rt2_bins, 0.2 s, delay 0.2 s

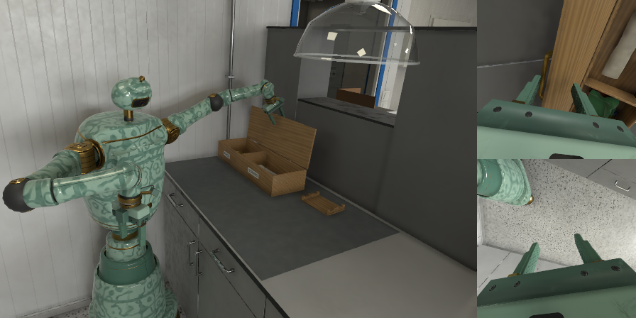R 424 -342 1040, -1 0 -100, 100 -1 -1, 68. L 425 791 1209, 27 42 -87, -45 -74 -50, 61. Base. Camera 1119 -976 1644, -44 83 -34, 87 48 5

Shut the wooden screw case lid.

0 128 128 128 128 128 128 97 126 124 127 130 129 128 114 128 128 128
